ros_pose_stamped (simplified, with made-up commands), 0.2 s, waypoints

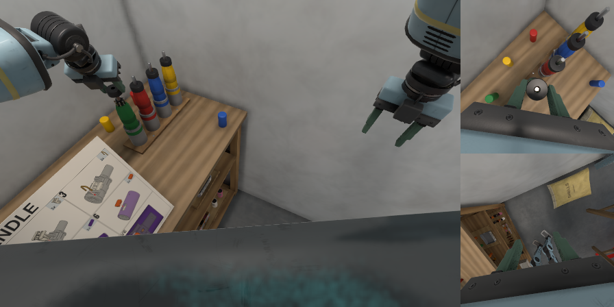R 415 -382 272, 0 0 -100, -62 -78 0, 62. L 661 295 249, 42 0 -91, 0 -100 0, 40. Base. Head -4 54. Camera 108 -5 657, 59 -4 -81, -7 -100 0
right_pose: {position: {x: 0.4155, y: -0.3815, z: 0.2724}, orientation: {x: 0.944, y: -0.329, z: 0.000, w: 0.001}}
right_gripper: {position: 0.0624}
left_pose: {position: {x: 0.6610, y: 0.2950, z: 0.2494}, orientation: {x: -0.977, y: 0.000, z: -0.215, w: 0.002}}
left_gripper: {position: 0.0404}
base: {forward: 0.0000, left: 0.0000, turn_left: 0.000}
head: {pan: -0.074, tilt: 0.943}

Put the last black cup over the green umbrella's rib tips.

right_pose: {position: {x: 0.4156, y: -0.3816, z: 0.2723}, orientation: {x: 0.944, y: -0.329, z: 0.000, w: 0.001}}
left_pose: {position: {x: 0.6609, y: 0.2952, z: 0.2378}, orientation: {x: -0.976, y: 0.003, z: -0.218, w: 0.001}}
left_gripper: {position: 0.0308}
base: {forward: 0.0000, left: 0.0001, turn_left: 0.000}
